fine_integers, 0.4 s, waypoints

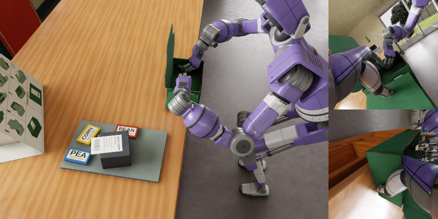R 524 -114 770, 73 -10 -68, -11 96 -26, 2, tips 17 36 124, 19 55 125, 3 52 124, -12 47 121. L 493 108 831, 1 -57 -82, -1 82 -57, 64, tips 16 -7 124, 21 -86 125, 4 -86 125, -12 -86 122. Base. Camera 467 1089 1737, 8 -68 -73, -99 -14 2
52398,-11448,77050,-2605,23169,-2534,248,1686,3583,12446,1881,5501,12519,319,5161,12404,-1197,4746,12096,49302,10764,83114,-240,29955,-9390,6410,1558,-655,12423,2101,-8560,12540,391,-8571,12524,-1227,-8579,12179,0,0,0

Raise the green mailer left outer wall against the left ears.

52410,-11386,76650,-2642,23047,-2448,0,1912,7381,10542,1949,3362,11470,505,4450,11964,-1156,4460,11902,49309,10503,82932,-239,29891,-9496,5942,1415,-1104,12424,2105,-8566,12542,411,-8673,12528,-1230,-8594,12178,39,-17,0
